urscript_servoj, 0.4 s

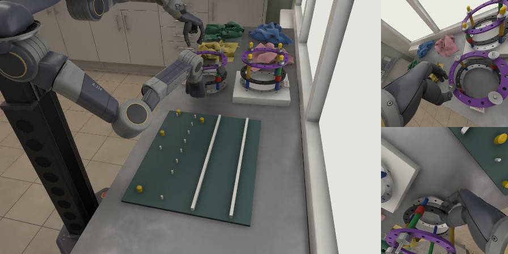R joints -4 53 -63 66 61 -63 153, 495 211 52, 12 94 -31, -3 -31 -95, 0, tips 15 39 123, 23 54 125, 6 52 126, -10 43 56, -22 42 51. L joints 78 86 -85 117 53 -83 72, 452 357 172, 0 0 -100, -84 -54 0, 34, tips 15 -22 124, 24 -72 126, 7 -72 125, -10 -40 66, -22 -39 60. Torso joints 655. Base. Camera 548 -823 641, -9 78 -62, 100 8 -4
servoj([-0.0715, 0.9308, -1.0972, 1.1526, 1.0613, -1.1045, 2.6671]) # right
rq_move(255) # right
set_thumb([0.015, 0.039, 0.123]) # right
set_index([0.023, 0.054, 0.125]) # right
set_middle([0.006, 0.052, 0.126]) # right
set_ring([-0.010, 0.043, 0.056]) # right
set_little([-0.022, 0.042, 0.051]) # right
servoj([1.3607, 1.5087, -1.4906, 2.0358, 0.9328, -1.4559, 1.2511]) # left
rq_move(163) # left
set_thumb([0.015, -0.022, 0.124]) # left
set_index([0.024, -0.072, 0.126]) # left
set_middle([0.007, -0.072, 0.125]) # left
set_ring([-0.010, -0.040, 0.066]) # left
set_little([-0.022, -0.039, 0.060]) # left
set_torso([0.655])
set_base([0.000, 0.000, 0.0000])

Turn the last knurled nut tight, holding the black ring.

servoj([-0.0731, 0.9326, -1.0968, 1.1512, 1.0632, -1.1078, 2.6689]) # right
set_thumb([0.018, 0.064, 0.112]) # right
set_index([0.022, 0.045, 0.122]) # right
set_middle([0.004, 0.028, 0.107]) # right
servoj([1.2701, 1.5465, -1.5182, 2.0169, 0.9139, -1.5912, 1.5037]) # left
set_index([0.024, -0.072, 0.125]) # left
set_little([-0.021, -0.039, 0.060]) # left
set_base([0.000, 0.000, 0.0003])
